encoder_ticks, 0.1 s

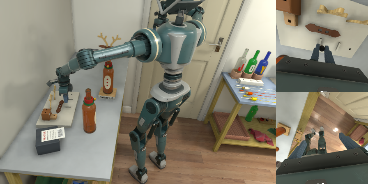R joints 111 57 -89 129 -69 97 -107, 326 -200 407, 0 0 -100, 0 -100 0, 110. L joints 66 80 -104 78 -86 53 51, 354 561 82, 0 0 -100, 81 -59 0, 17. Torso joints 490. Base. Camera -658 946 926, 57 -58 -58, -65 -75 11
3314,2700,1032,3516,1260,3151,833,110,2802,2955,866,2934,1073,2650,2630,17,490,0,0,2048

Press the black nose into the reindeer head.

3313,2699,1032,3516,1260,3152,832,110,2770,3001,868,2894,1133,2629,2519,0,490,0,0,2048
